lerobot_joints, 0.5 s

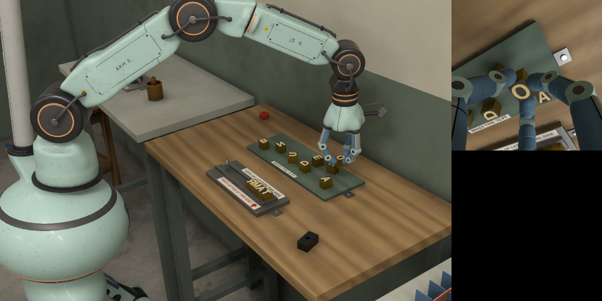R joints 31 46 64 5 63 117, 528 -330 73, -1 0 -100, -87 -50 1, 19, tips 0 -21 146, 8 5 145, -19 11 146. Torso joints 269. Base. Camera -289 -1203 756, 43 76 -48, 85 -53 -8
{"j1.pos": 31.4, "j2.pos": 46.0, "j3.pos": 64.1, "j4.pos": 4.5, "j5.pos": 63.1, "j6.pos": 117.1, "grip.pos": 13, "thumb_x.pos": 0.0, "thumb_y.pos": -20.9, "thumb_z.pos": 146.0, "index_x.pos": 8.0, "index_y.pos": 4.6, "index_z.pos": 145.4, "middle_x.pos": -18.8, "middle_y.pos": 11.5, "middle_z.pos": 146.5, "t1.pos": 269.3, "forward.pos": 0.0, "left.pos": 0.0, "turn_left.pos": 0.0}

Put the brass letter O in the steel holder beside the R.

{"j1.pos": 31.4, "j2.pos": 36.6, "j3.pos": 80.8, "j4.pos": 5.0, "j5.pos": 55.6, "j6.pos": 76.4, "grip.pos": 3, "thumb_x.pos": 0.0, "thumb_y.pos": -14.9, "thumb_z.pos": 144.0, "index_x.pos": 3.0, "index_y.pos": 1.6, "index_z.pos": 142.9, "middle_x.pos": -11.8, "middle_y.pos": 5.5, "middle_z.pos": 142.5, "t1.pos": 269.3, "forward.pos": -0.1, "left.pos": 0.0, "turn_left.pos": 0.0}
